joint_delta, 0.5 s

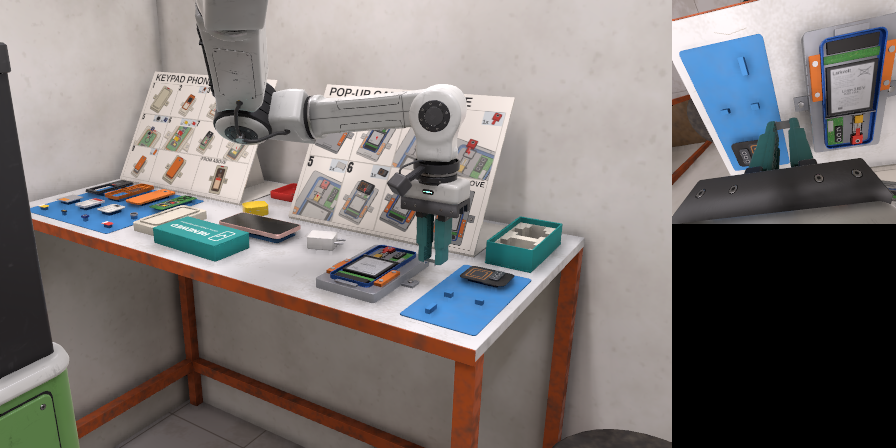R joints -48 51 107 120 -48 -97 -74, 596 -143 55, 0 0 -100, 2 100 0, 18. Torso joints 485. Base. Camera -297 -547 432, 79 52 -32, 55 -84 -1

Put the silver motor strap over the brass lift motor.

R341574554501463575625482 B500500500
